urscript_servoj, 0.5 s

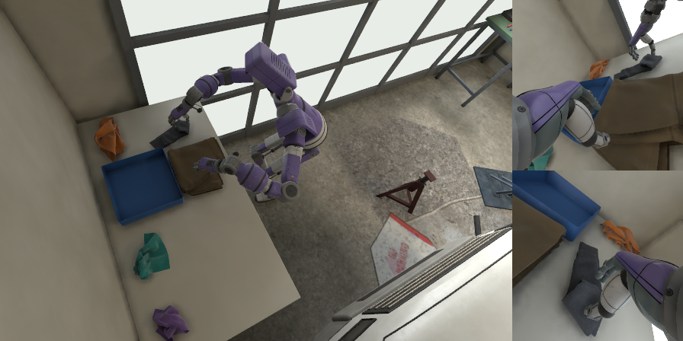R joints 89 31 -55 92 42 -78 36, 622 -103 68, -3 -1 -100, 98 21 -3, 59, tips 15 10 124, 21 84 126, 4 84 126, -12 84 122. L joints 75 72 -34 115 78 -59 6, 526 265 164, 15 -8 -99, -85 50 -17, 51, tips 15 -14 124, 21 -80 126, 4 -80 126, -12 -81 122. Torso joints 367. Base. Camera 601 943 1469, -22 -43 -87, -97 20 15
servoj([1.5613, 0.5363, -0.9599, 1.6024, 0.7377, -1.3601, 0.6244]) # right
rq_move(99) # right
set_thumb([0.015, 0.010, 0.124]) # right
set_index([0.021, 0.084, 0.126]) # right
set_middle([0.004, 0.084, 0.126]) # right
set_ring([-0.012, 0.084, 0.122]) # right
servoj([1.3099, 1.2584, -0.6016, 2.0059, 1.3678, -1.0238, 0.0982]) # left
rq_move(118) # left
set_thumb([0.015, -0.014, 0.124]) # left
set_index([0.021, -0.080, 0.126]) # left
set_middle([0.004, -0.080, 0.126]) # left
set_ring([-0.012, -0.081, 0.122]) # left
set_torso([0.367])
set_base([0.000, 0.000, 0.0000])

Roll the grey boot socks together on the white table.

servoj([1.4937, 0.5698, -0.9636, 1.6824, 0.6436, -1.3174, 0.7087]) # right
rq_move(58) # right
set_thumb([0.015, 0.003, 0.124]) # right
set_index([0.021, 0.090, 0.126]) # right
set_middle([0.004, 0.090, 0.126]) # right
set_ring([-0.013, 0.091, 0.121]) # right
set_thumb([0.015, -0.013, 0.124]) # left
set_middle([0.004, -0.079, 0.125]) # left
set_ring([-0.012, -0.080, 0.122]) # left
